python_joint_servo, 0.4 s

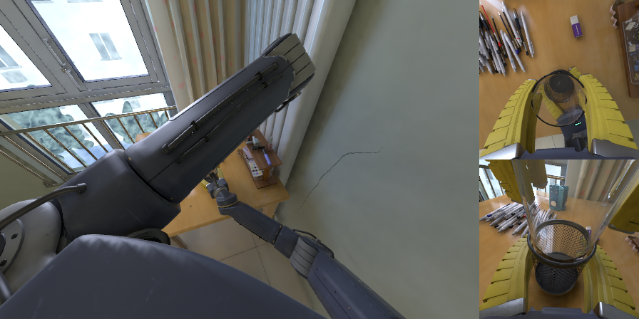R joints 34 -12 -85 68 -29 -30 -98, 482 410 53, 54 81 -24, 83 -56 0, 72. L joints 105 -19 140 127 -31 -50 100, 477 397 141, 28 20 -94, 59 -81 0, 71. Camera 91 35 734, 61 30 -74, 44 -90 0
right.servo_j([0.598, -0.213, -1.491, 1.182, -0.507, -0.518, -1.716])
right.gripper.move(0.072)
left.servo_j([1.840, -0.333, 2.452, 2.220, -0.534, -0.876, 1.741])
left.gripper.move(0.071)

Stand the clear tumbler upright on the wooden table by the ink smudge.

right.servo_j([0.596, -0.214, -1.493, 1.176, -0.509, -0.518, -1.716])
right.gripper.move(0.063)
left.servo_j([1.912, -0.334, 2.448, 2.252, -0.606, -0.856, 1.755])
left.gripper.move(0.061)
